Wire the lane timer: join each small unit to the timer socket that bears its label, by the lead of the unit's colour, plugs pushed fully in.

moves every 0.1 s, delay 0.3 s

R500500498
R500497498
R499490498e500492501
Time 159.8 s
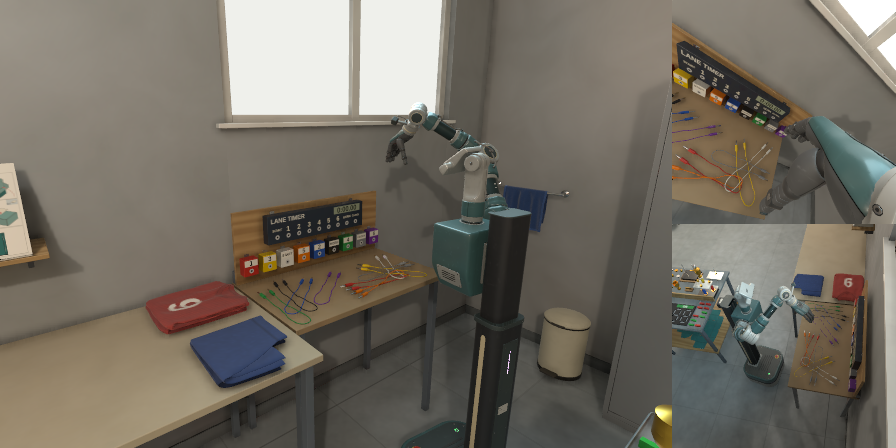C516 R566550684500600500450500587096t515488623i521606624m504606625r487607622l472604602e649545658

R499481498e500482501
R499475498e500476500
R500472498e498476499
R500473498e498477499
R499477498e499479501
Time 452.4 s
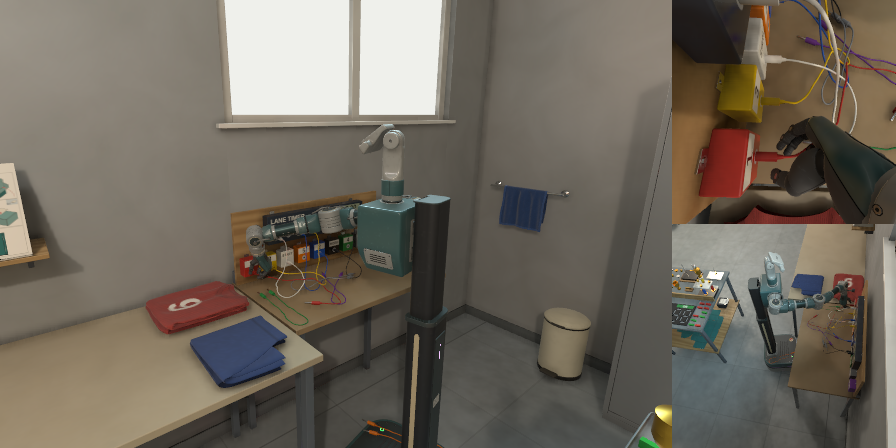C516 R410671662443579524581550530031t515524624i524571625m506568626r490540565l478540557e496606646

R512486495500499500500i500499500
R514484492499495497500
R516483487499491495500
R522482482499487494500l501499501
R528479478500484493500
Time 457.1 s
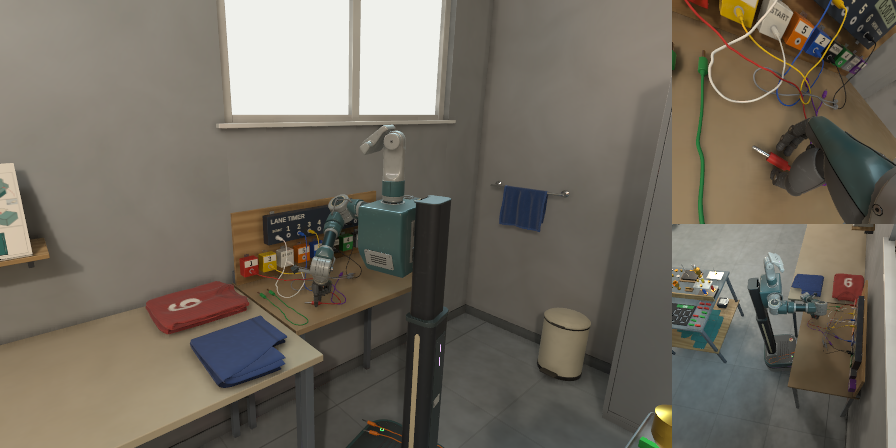C516 R480688625492600502506499600022t515528624i524564626m506565625r490540566l479539560e507599664

R501502498t500504500i500494500m500495500
Rt500505500i500494500m500495500
Rt499500500i500499499m500495500
R501502499t500505498i499496498m500499499
Rt501513496i498493497m499496498r500500498l500501498
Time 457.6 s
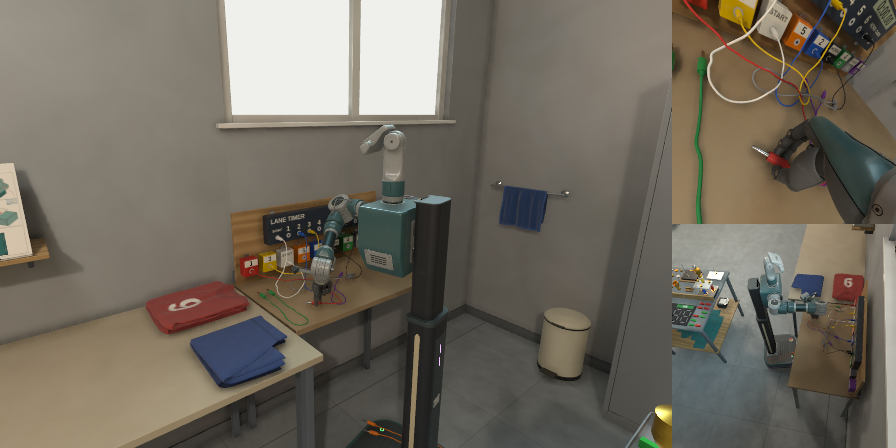C516 R480687625491600502506498600012t516531625i524558626m507559625r490540566l479539560e507599664

Rt501521493i498490497m499494497r500500497l501500497
R501502499501500500500t502522492i498489496m499492496
Rt502521493r500500497l501500497
R501501499r500500497
R501498499l500500498
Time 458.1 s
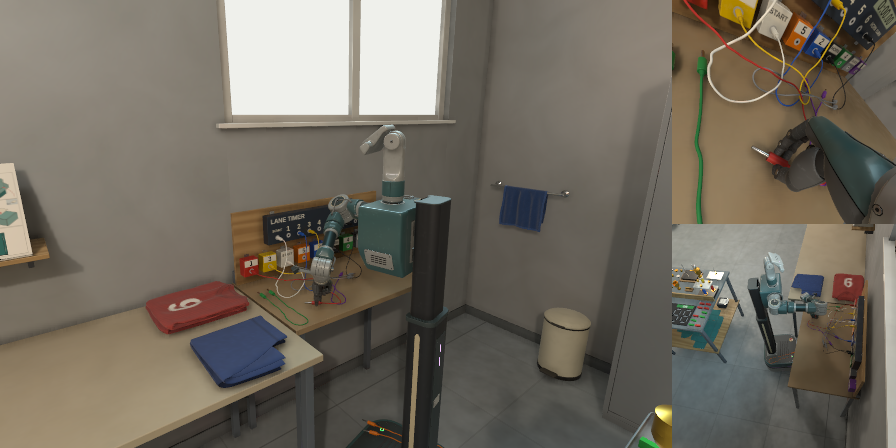C516 R480688625491600502506498600010t515533624i524557626m506558625r490540564l479539557e507599663

R500493499r500500497l500500498
R500484499
R500476499500501501500r500501497l500501498
R501473499499502503500
R500471501498504506500
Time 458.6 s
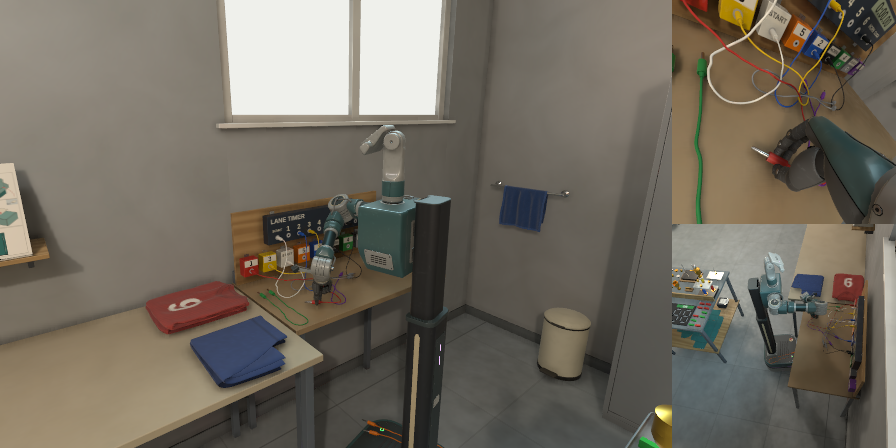C516 R480685625491600503506498600009t515533624i524557626m506558625r490539560l479539554e507598664

R500465503498506509500r500501498l500501498
R499457506498508511500
R497455510498508512500e515461511
R495456515498508512500r500501499l500501499e518458510
R492459520499508512500
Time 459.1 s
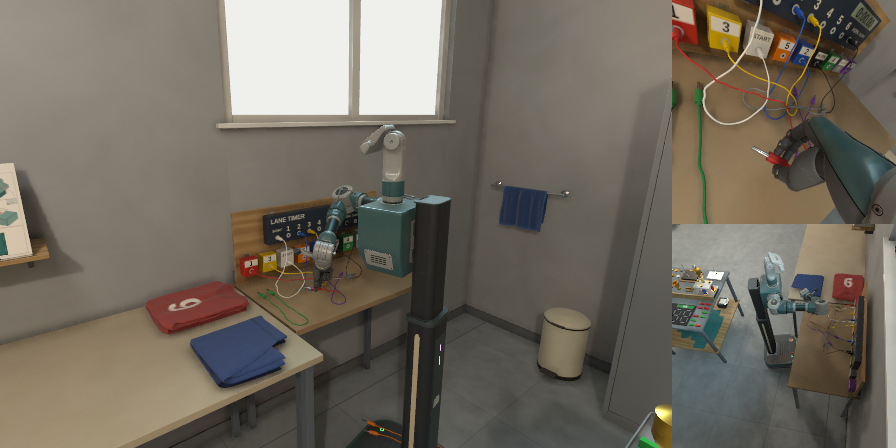C516 R480667627480598501514502599009t515533624i524557626m506558625r490541557l478541551e512588669

R490463525499508512500
R487468530499508512500i498489496r499502499
R486472532500508512500
R484475534501508512500
R483479536501508512500
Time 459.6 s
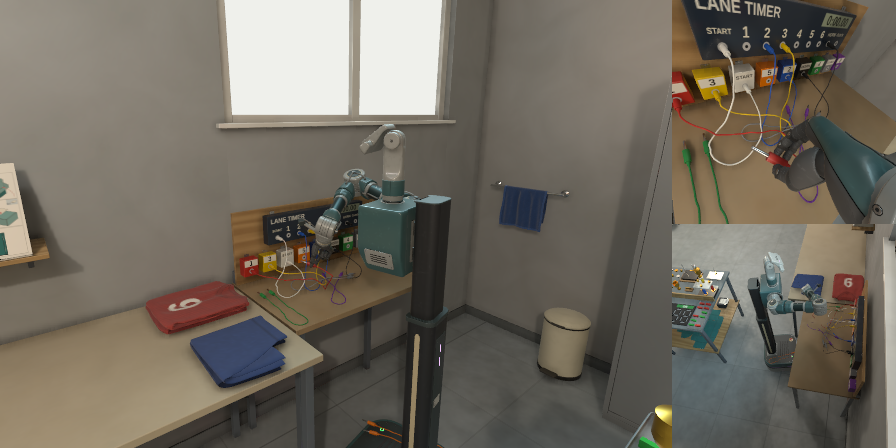C516 R475647639459591502527510596009t515533624i524557626m506558625r490542556l478542550e525572677

R482482538501508513500
R483485539501508513500
R482486539502507513500
R481488539503507512500e514501506
R480489538503508512500e509503504
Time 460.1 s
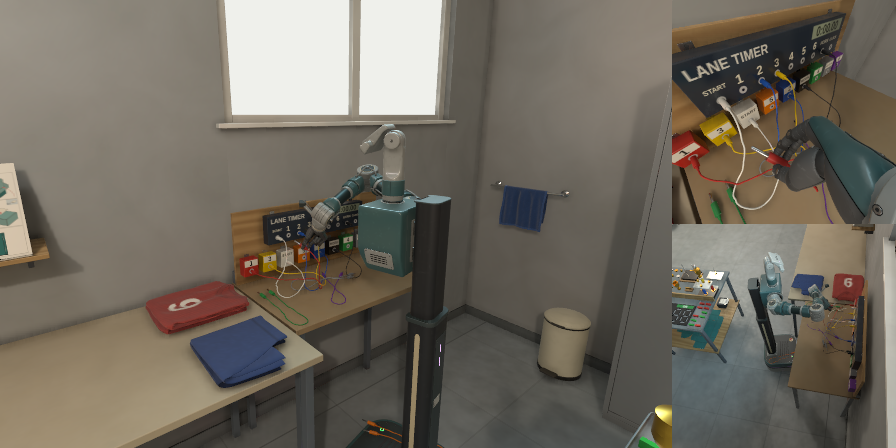C516 R465636659441580510537517591009t515533624i525557626m506558625r490543555l478542550e538569684

R480490537503508512500e508503504
R483493531503507511500
R487496523502506508500
R494502513499505502500
R499507506496505495500
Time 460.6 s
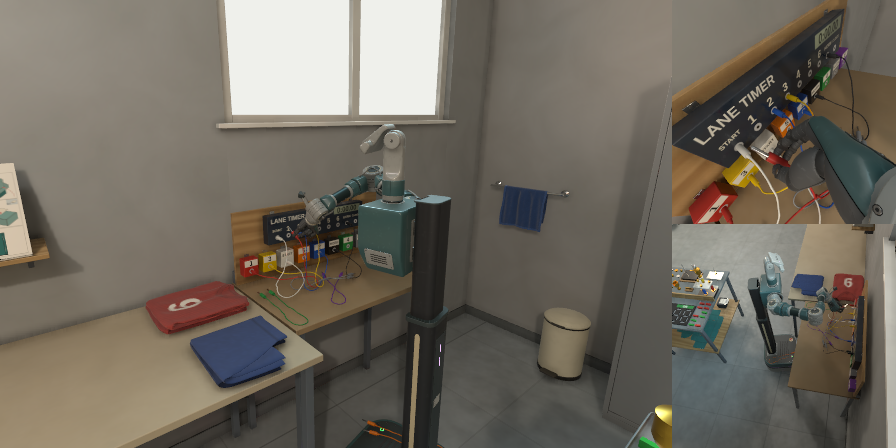C516 R454630679427565522545521587009t515533624i525557626m506558625r490543555l478542550e543570686

R502509503492506490500i497488496
R502510502490508488500
R502510503489509487500
R502510503489508487500
R502510504488508488500
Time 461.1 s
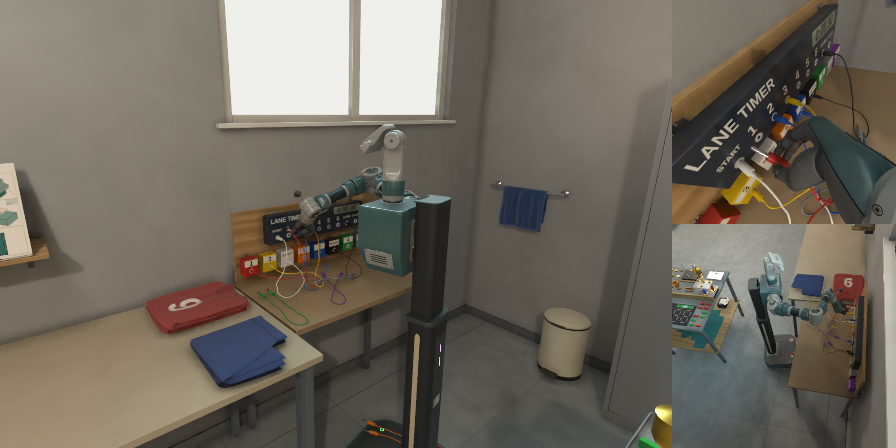C516 R453634684436573523556525579009t515533624i524557626m506558625r490543555l478542550e540572686

R502510503488508489500
R501509503489507490500
R501508502491506492500
R501505501
hold
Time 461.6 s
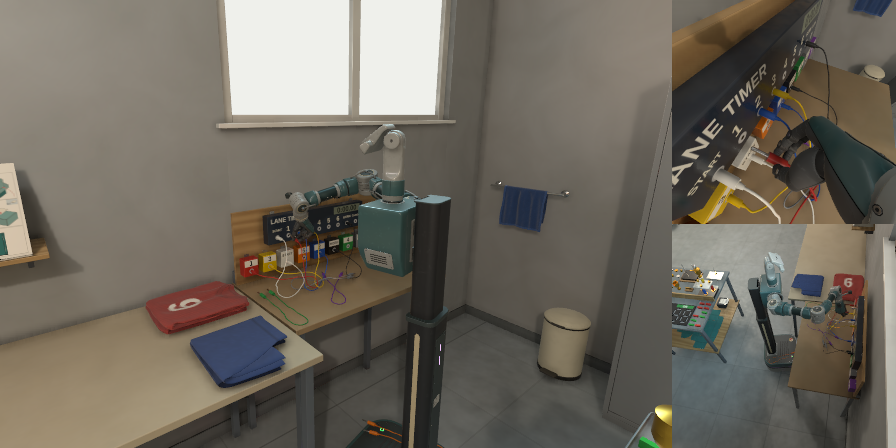C516 R455640687456589514572526564009t515533624i524557626m506558625r490543555l478542550e534575683

R501499499500500500500
hold
hold
hold
R498498504498501498500
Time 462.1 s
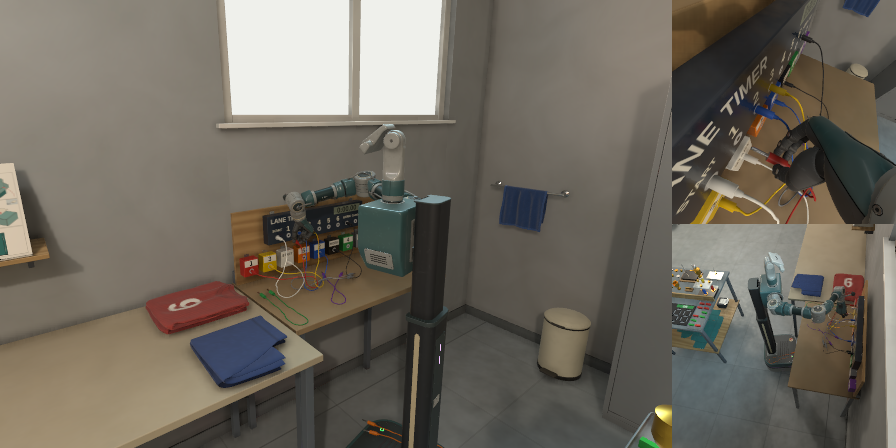C516 R455641687460591511575526561009t515533624i524557626m506558625r490543555l478542550e533576683

R495496508495501496500
R494496510493501495500
R495496508493501495500
R496497505495500497500
R497498503
R497499503
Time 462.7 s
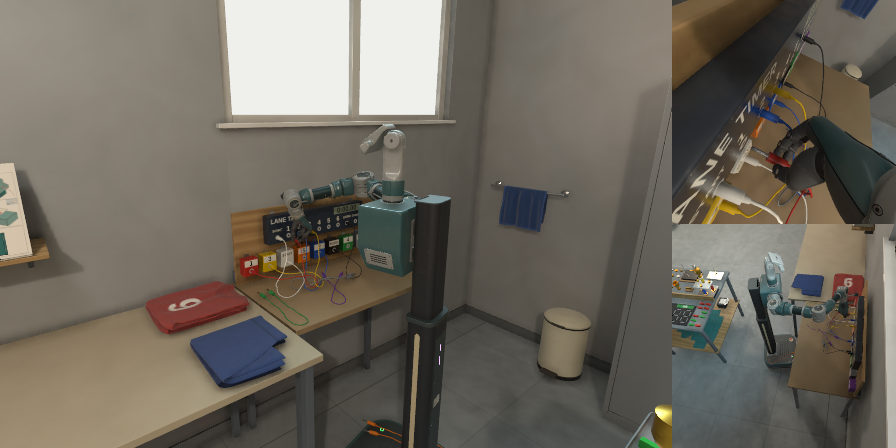C516 R453640691465594505577526558009t515533624i524557626m506558625r490543555l478542550e530576682

R497499502t503520493i497487495m500492497
hold
R500499499
hold
hold
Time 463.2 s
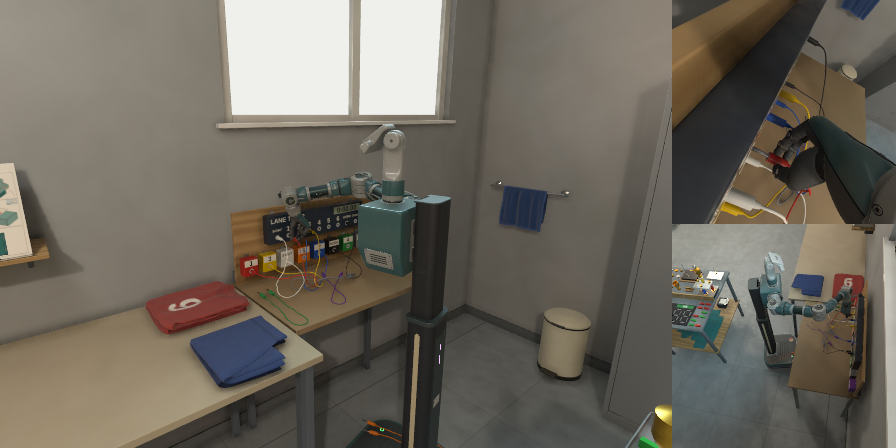C516 R451640693467594502578526557009t515533624i524556626m506558625r490543555l478542550e529577681

R500496501
R499494502501500500500
R498494503502501501500
R498496502502501502500
R498497502502501502500
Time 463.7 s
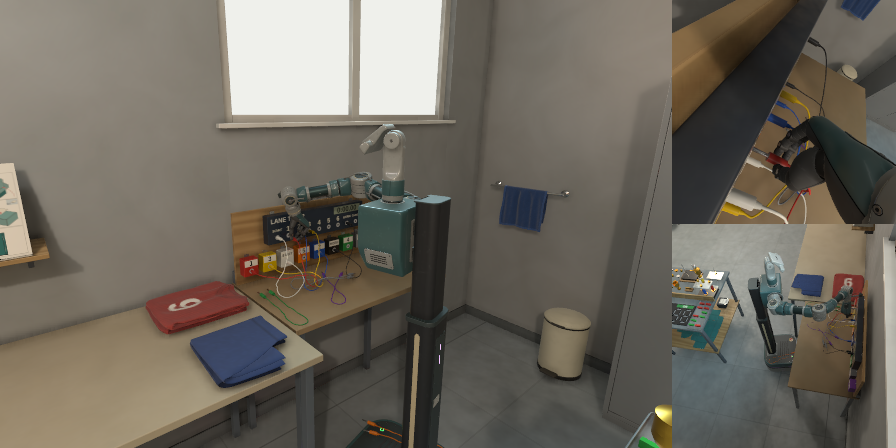C516 R451639694467594502578526557009t515533624i524556626m507558625r490543555l478542550e529576681

R498498502
R497499502
R497499502
hold
hold
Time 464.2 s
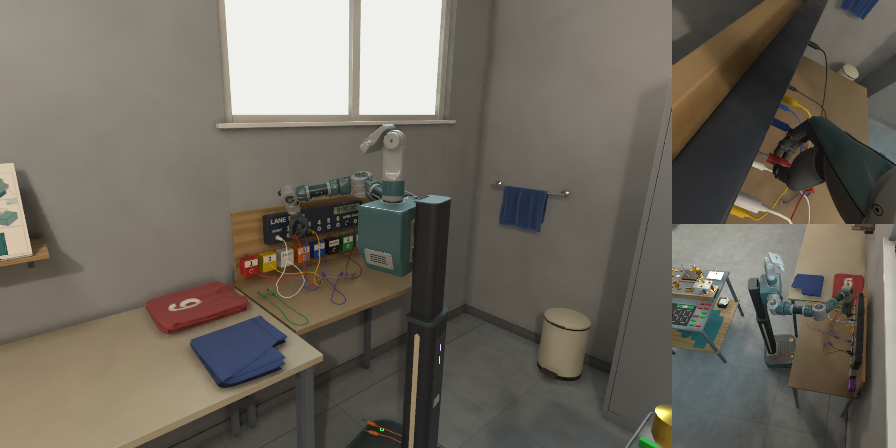C516 R450638695465594504578526557009t515533624i524556626m507558625r490543555l478542550e528576681

hold
R500499499t503516495i498491496m499494497
R500500498t501505499i499497499m500498499
R500500498501501500500t500499500i500501500m500501500
R501500496502503501500t500499500i500501500m500501500
R503501493504507502500t500498500i500502500m500502500
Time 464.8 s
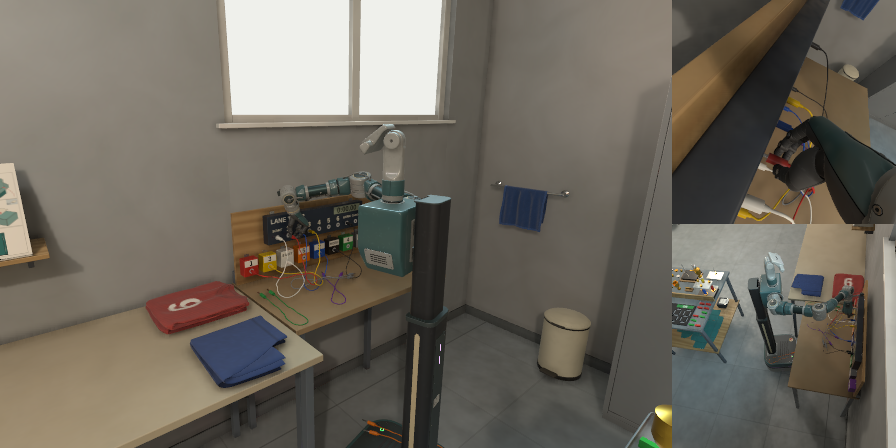C516 R450638695465594504578526557010t515532624i523557626m506558625r489543555l478542550e528576680

R506501490505511503500t500498500i500502500m500502500
R507501487507514504500t500496500i500505500m500504500r500499501l500499501
R508500487508516504500t500498499i500506499r500499502l501497503
R506500488508515504500t500500499r500498506l500499504
R504500491506513503500t500502500i500502500r500499504l501498504
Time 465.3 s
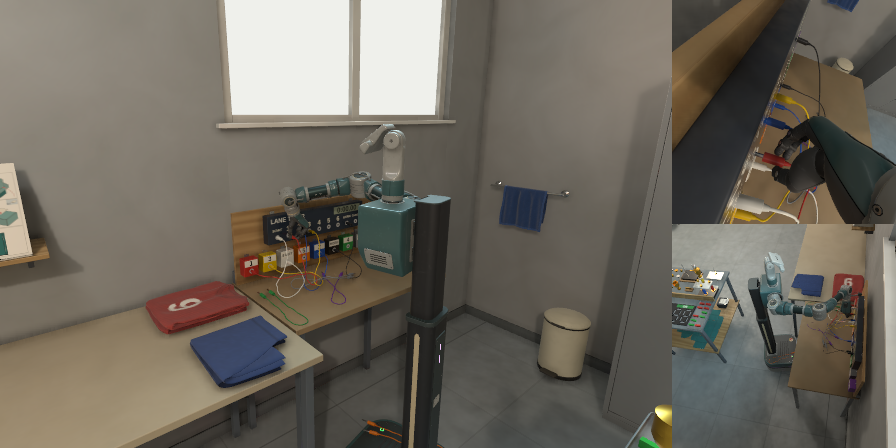C516 R451639693463591516584526547017t515529625i524560626m506561625r490543556l478542551e528576680

R502500495504508502500r501497504l501499505
Rr500499505l501499504
Rl501500503
Rr500501503
Rt500503500i500496499m500497500r500500502l500500502
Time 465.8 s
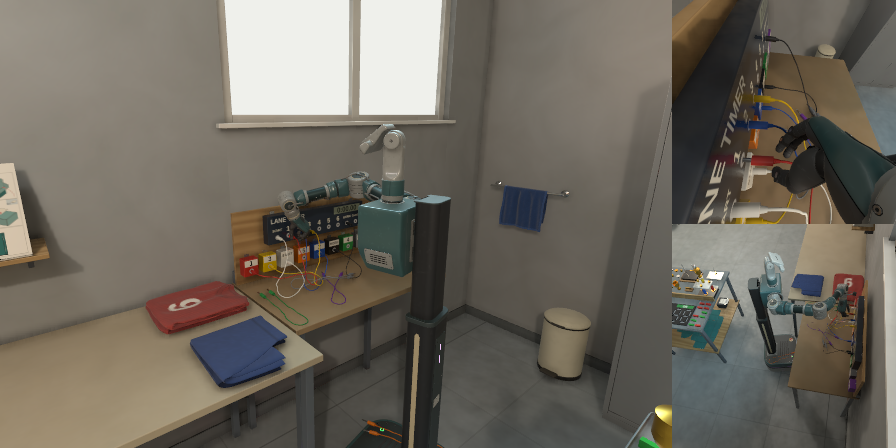C516 R453639690463587532590527533020t515530624i524564626m506564625r490539562l479539557e526576679

R501500498499499499500t500505500i500493499m500495500r500500501l500500501
Rt500505500i500494500
R501499498t500505500i500496500m500495500
R500499498t500505500i500495500m500495500
Rt500505500i500495500m500495500
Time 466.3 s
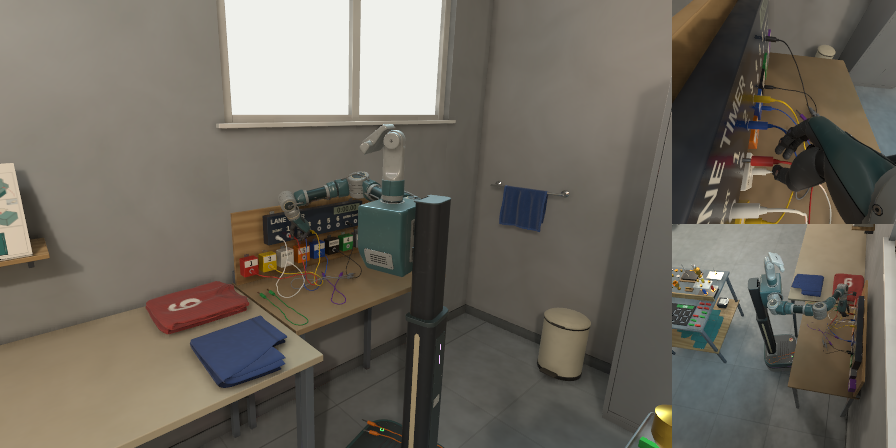C516 R453639690463588530590526534011t515534624i524559625m506560625r490540566l479539560e526576679

Rt500501500i500495500m500495500
R500500499i500495500m500494500
R499500500t500500499i500494499m500494499
R498500502i500494499m500493499
R497499503t501509498i499496499m499496498
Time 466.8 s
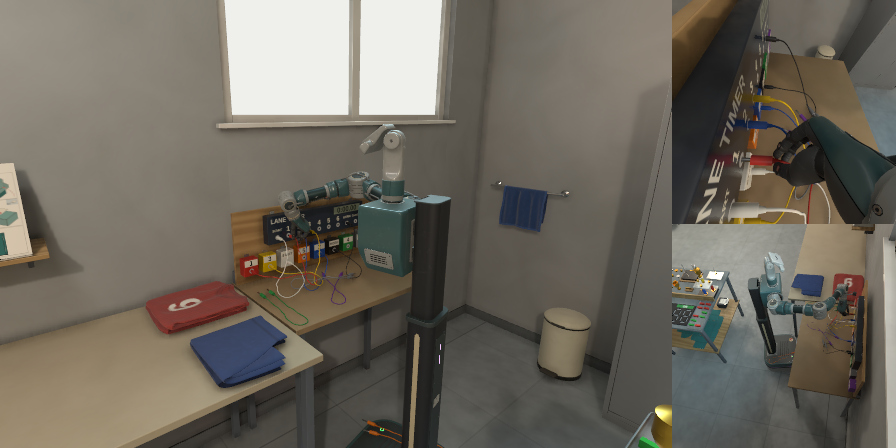C516 R453639690463588530590526534003t515535625i524553626m507554626r490540566l479539560e526576679

R495499504t502515496i498495498m499495497r500501498l500501498
R493499505t502512497i498497498m499497497
R492500506t502510497m500496498r500500498
R491500508i499495498r500500498l501500499
R491500509
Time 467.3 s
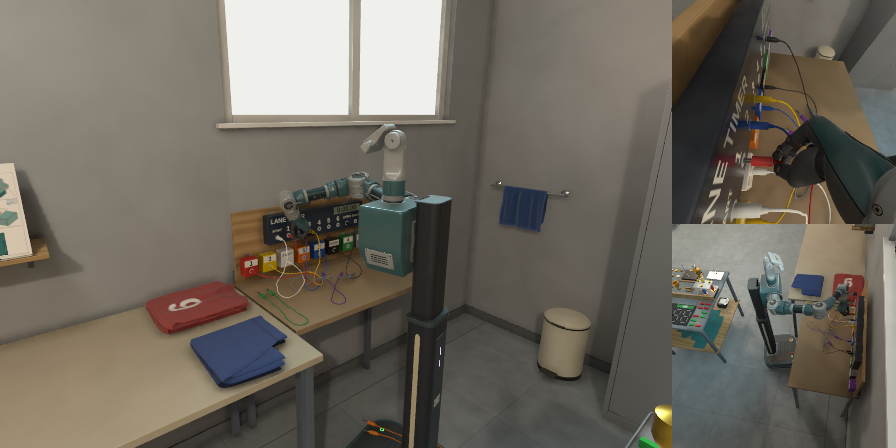C516 R453638691464588530590526534000t514537625i524551626m506551625r490541564l478540558e525576678

R491500509
R492500507
R493500506
R493500506
hold
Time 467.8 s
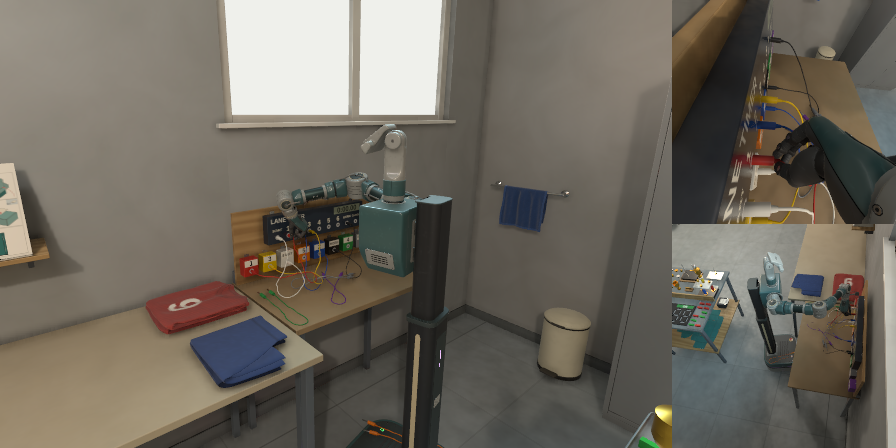C516 R451638693464588530591526533000t514537624i524552626m507552625r490541563l479540557e523577677

hold
R492501507
R492501508
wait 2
R497500502t502507498i499496498m499497498
R501500498t502499500i500503500m500505500r500500501l500500501e505493502
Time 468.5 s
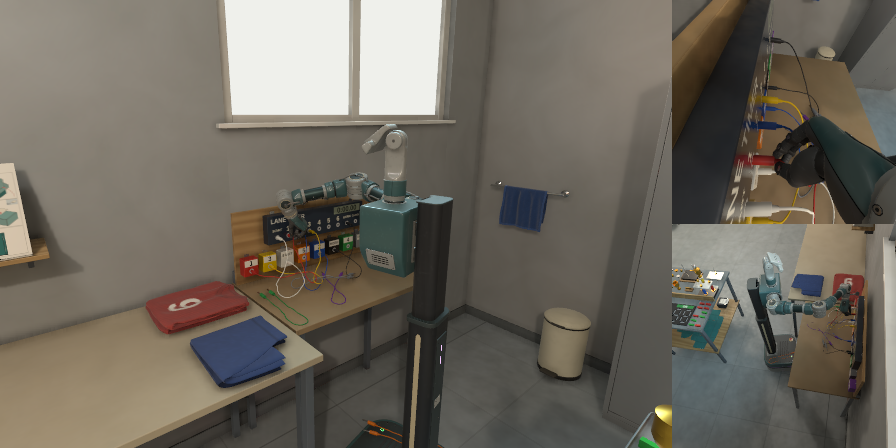C516 R450638693464588530591526533000t513538624i524553626m507552625r490541563l479540557e522577677

R502500497t502491500i500512500m500514500r500500502l500500502e504495502
Rt501488500i501514500m500515500
R502497497t501488500i501515499m500513500r500500502
R503494496t500494500i499507499m500506500r500500502
R504491495m500502500
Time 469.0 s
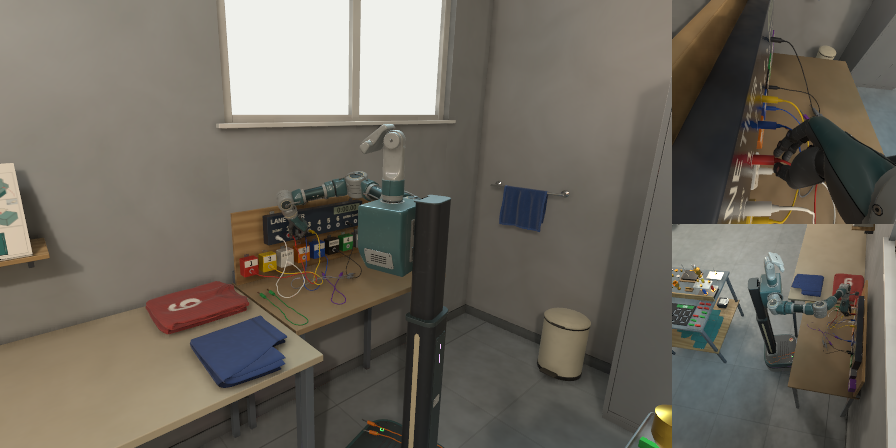C516 R450639693463588530590526534016t515531624i524562626m506563625r490541564l479540559e524576678

R505489495l500499501
R506486494m500499500
R507484492500501500500
R511485487499504498500e502487498
R517488482497507495500e500482495
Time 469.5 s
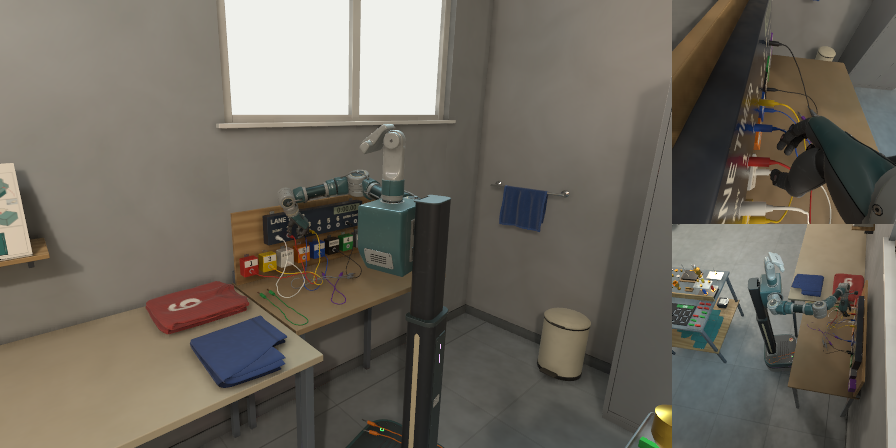C516 R453634692463588530590526534029t515525624i523569625m506569625r490540566l478539560e526573679

R527494475497511494500e502477494
R537500473497514493500e507475495
R544510477496515494500e512486502
R545519484495515494500
R543528491495515494500
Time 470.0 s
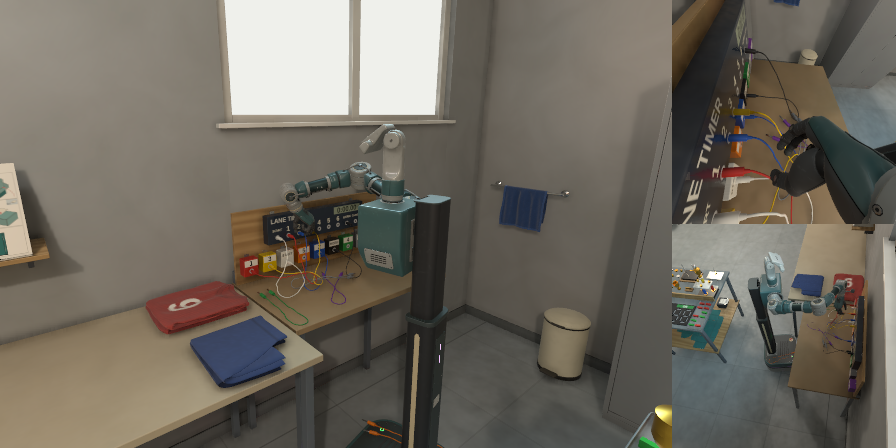C516 R464630682474591532596521519029t515525624i523569625m506568625r490540566l478539560e528563677

R541532495495515494500
R539535498495516495500
R538536500495516495500
R537537501495515495500
R536537501495515496500
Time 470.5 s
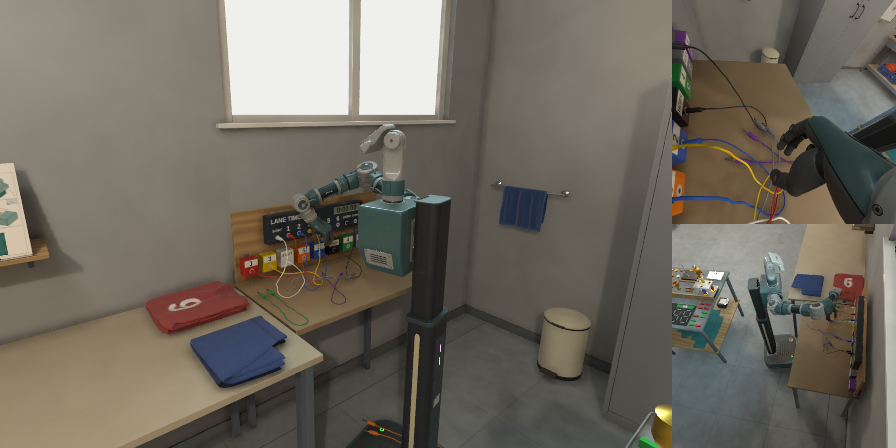C516 R487644678491595528599512491029t515525624i523569625m506568625r490540566l478539560e537568683

R536537501494515497500
R536535501494515497500
R532529500495513497500
R524520498496510498500
R514510498498506499500
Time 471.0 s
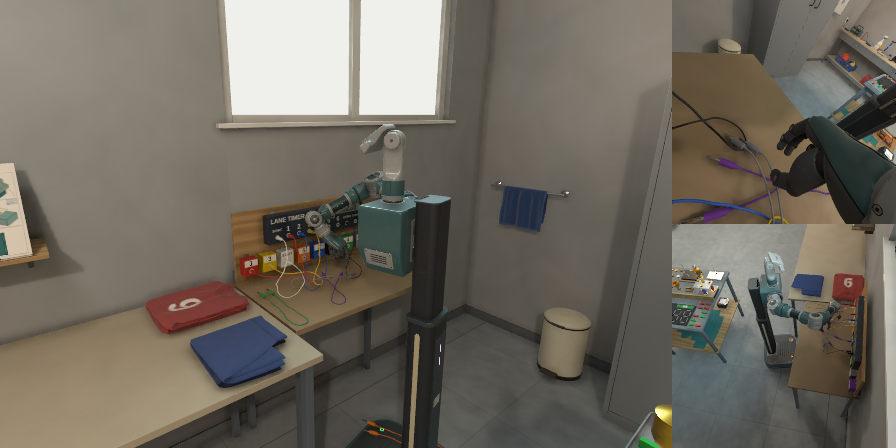C516 R506664679505598519593503464029t515525624i523569625m506568625r490540566l478539560e548580690

hold
R500500499500500500500
hold
hold
hold
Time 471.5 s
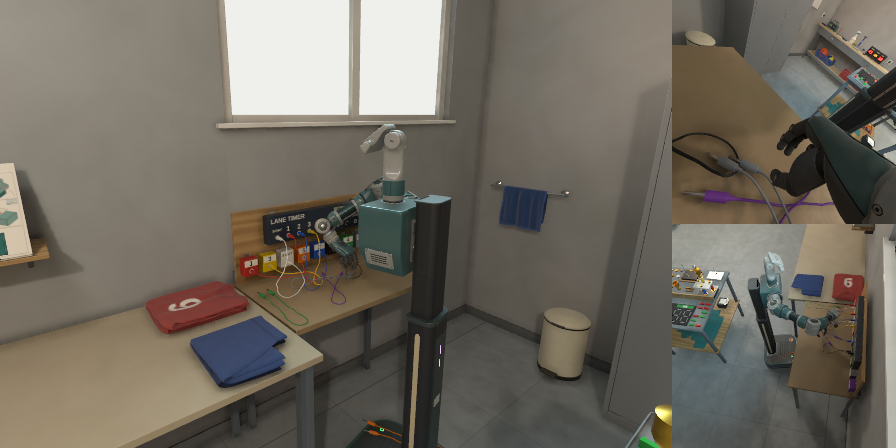C516 R513670679508599515589500455029t515525624i523569625m506568625r490540566l478539560e553583691

hold
R503502504497500502500t500503500i500499500m500498500
R506507510493501504500t500502500i500501500m500499500
R509513515489502506500t500508498i500497500m500496499r500500498l501501498
R509516517488503507500t500502500m500498500r500499500l501500500
R508516515489503507500t500505499i500498500m500498499r500500499l500500499
R505514511491502506500t500498501m500500501r500500501l500500501
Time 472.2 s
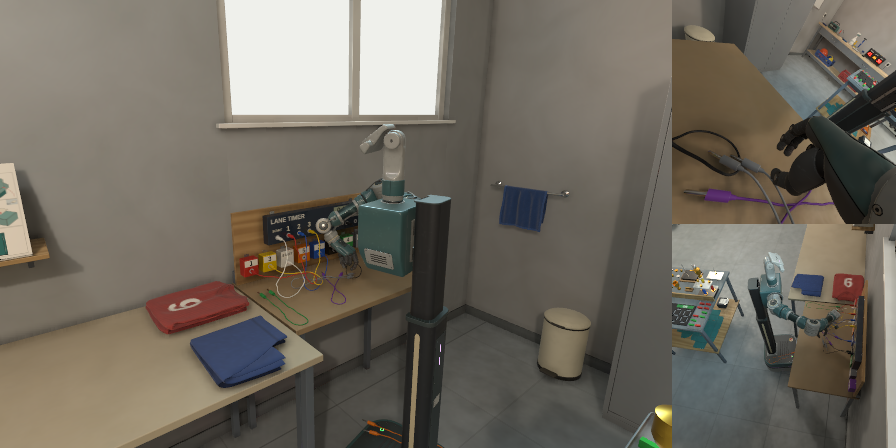C516 R514672682505600508589500454026t515527624i523569625m506567625r490540566l478539560e558585693

R502515505t500502500i500499500m500498500
R500517500t501509498i500495499m500495499r500500498l500501498
R499516497500500500500t500501500i500501500m500499500r499500500l501500500
R500513497t500496501i500500501m500502501r500500501l500500501
R501508498m500504501r500500501l500500501
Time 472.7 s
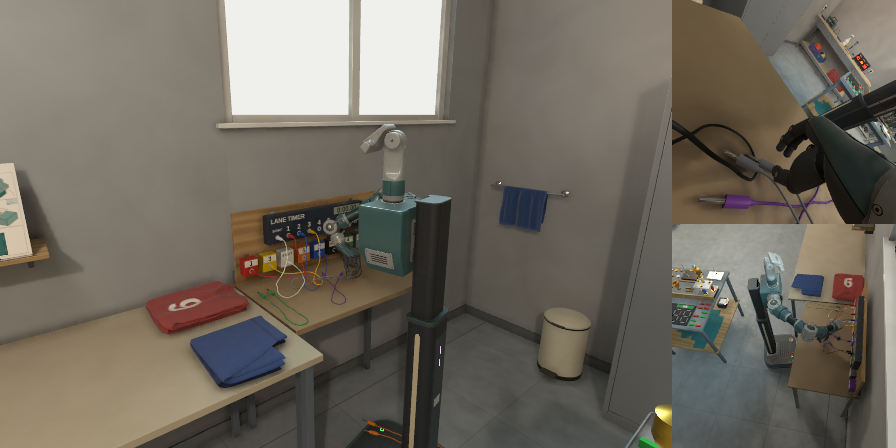C516 R517680687496600493587500451019t515531624i523566625m506564625r490540566l479539560e563591693

R501504498
Rt499496501
Rt500496501
hold
hold
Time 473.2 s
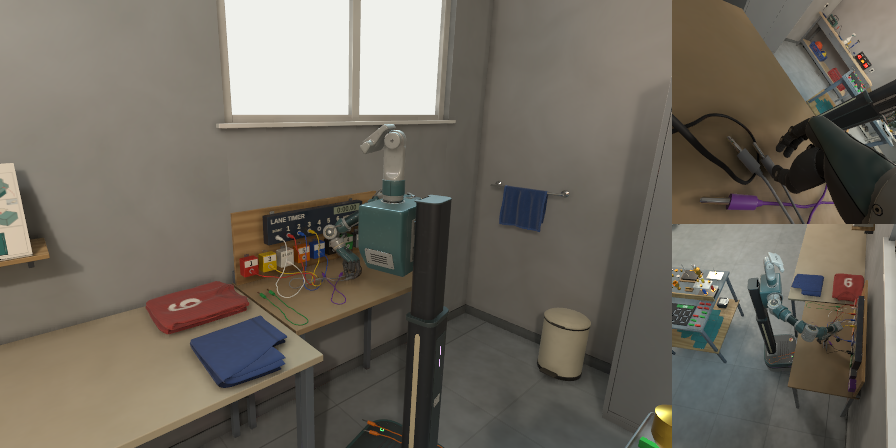C516 R517684687495600493587501451020t515530624i523565626m506565625r490540566l478539559e562593693

hold
Rt499501500
hold
R500500499
R499498500501501500500t498502499
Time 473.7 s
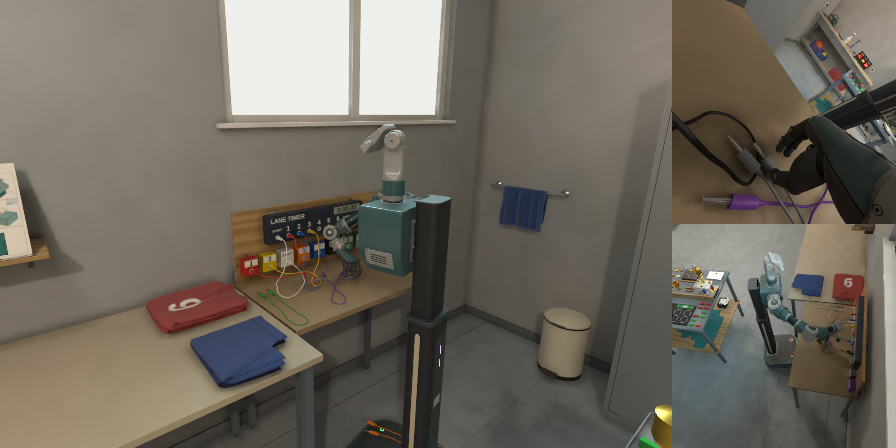C516 R516685687495600493587501451025t516526625i523565626m506565625r490540566l478539559e562593693

R496497500504505497500t498503499
R494498501507510494500
R493499501508513493500t500501500
R495500501508514494500t501500500
R497502501507512495500
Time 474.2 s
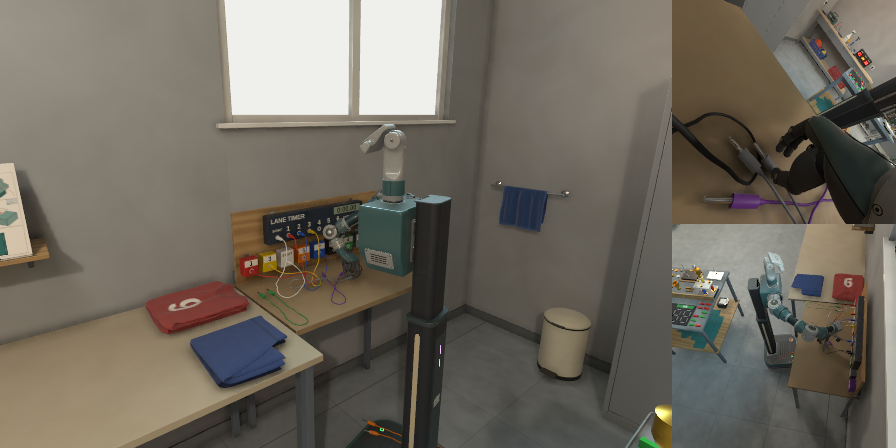C516 R515684688499600498583500445022t514528624i523565626m506565625r490540566l478539559e559593693

R498504500505509496500
R499504499
R500503499
hold
hold
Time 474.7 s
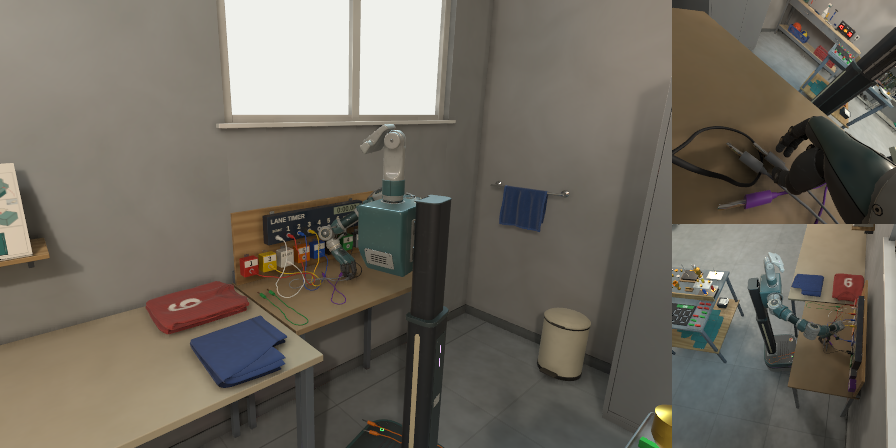C516 R514686689507599508572500431022t515528624i523565626m506565625r490540566l478539559e555594692

hold
R500500498
hold
Rt501500501
hold
